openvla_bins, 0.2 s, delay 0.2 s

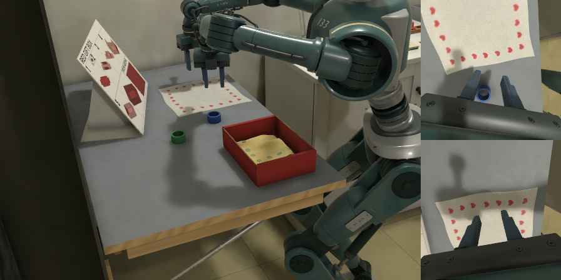R -56 -274 1787, 6 86 50, 90 -26 34, 40. L 13 -184 1577, 8 77 63, 99 -2 -10, 40. Base. Camera 1488, -7 -87 -49

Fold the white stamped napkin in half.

124 130 132 127 132 130 92 129 133 140 125 104 116 93 128 128 128
